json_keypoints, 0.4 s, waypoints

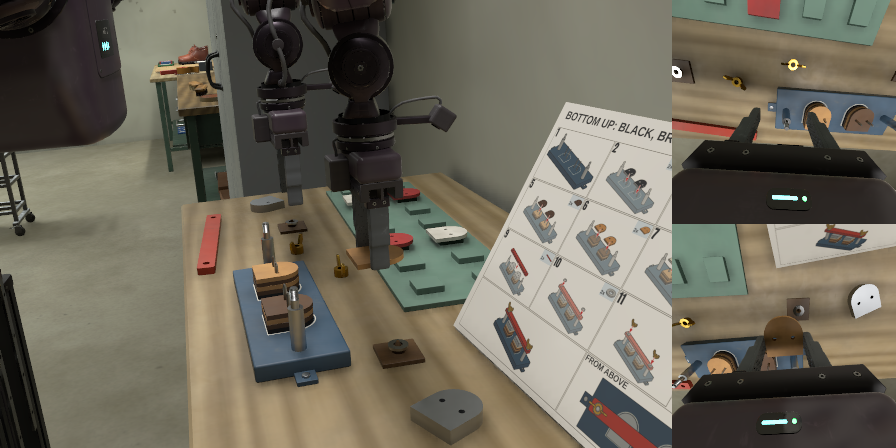R 412 -135 123, 0 0 -100, 7 -100 0, 53. L 342 104 139, 0 0 -100, 6 -100 0, 67. Base. Camera 275 -854 398, 13 94 -31, 99 -16 -7
{"right": {"points": [411.7, -135.3, 243.4, 409.5, -99.0, 123.4, 414.5, -171.6, 123.4]}, "left": {"points": [342.6, 104.6, 258.8, 345.0, 60.7, 139.0, 340.0, 147.4, 138.6]}, "base": [0.0, 0.0, 0.000]}

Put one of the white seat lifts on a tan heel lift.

{"right": {"points": [325.8, -92.8, 236.1, 323.8, -61.3, 116.1, 328.1, -124.1, 116.0]}, "left": {"points": [406.8, 235.7, 235.3, 408.3, 192.4, 115.3, 404.5, 279.1, 115.4]}, "base": [0.1, 0.1, 0.000]}
